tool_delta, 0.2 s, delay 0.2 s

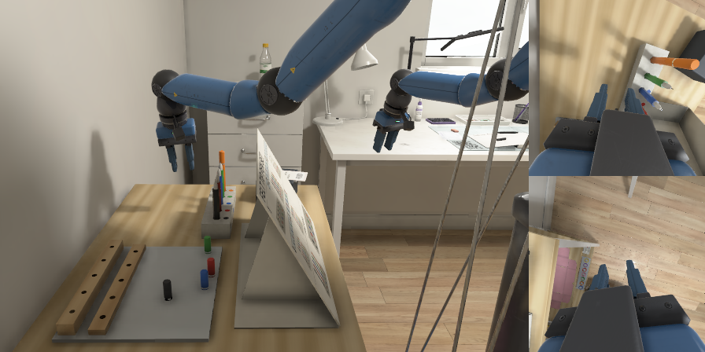R 378 407 1353, -10 95 30, 90 -5 43, 34. L -216 395 1128, 8 98 19, 99 -10 9, 34. Base. Camera 1345, 0 35 94, 100 -1 0

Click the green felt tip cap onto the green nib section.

R500500500 L494492505501502512500 B500500500
